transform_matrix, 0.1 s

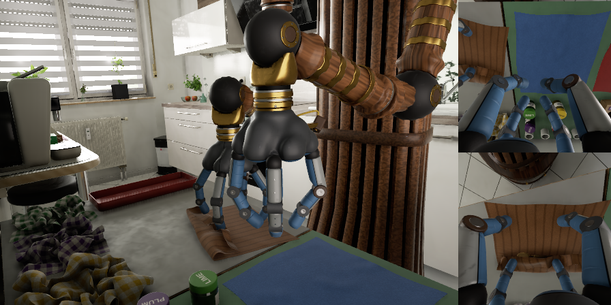R 501 -94 792, 0 0 -100, 93 38 0, 130, tips 0 -75 179, 74 0 179, 0 75 179, -74 0 179. L 625 125 877, 0 0 -100, -57 82 0, 40, tips 0 30 179, 30 -1 179, 0 -30 179, -30 0 179. Base. Camera 1019 409 1100, -70 -68 -22, -69 72 -5
right matrix: -0.377 0.926 0.004 0.501 0.926 0.377 -0.004 -0.094 -0.006 0.002 -1.000 0.792; gripper: 0.130; thumb: 0.000 -0.075 0.179; index: 0.074 0.000 0.179; middle: 0.000 0.075 0.179; ring: -0.074 0.000 0.179
left matrix: -0.819 -0.573 0.000 0.625 -0.573 0.819 -0.001 0.125 0.000 -0.001 -1.000 0.877; gripper: 0.040; thumb: 0.000 0.030 0.179; index: 0.030 -0.001 0.179; middle: 0.000 -0.030 0.179; ring: -0.030 0.000 0.179
base: 0.000 0.000 0.000

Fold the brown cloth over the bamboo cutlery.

right matrix: -0.377 0.926 0.004 0.499 0.926 0.377 -0.004 -0.094 -0.005 0.002 -1.000 0.790; thumb: 0.000 -0.074 0.179; middle: 0.000 0.074 0.179; ring: -0.075 0.000 0.179
left index: 0.030 0.000 0.179
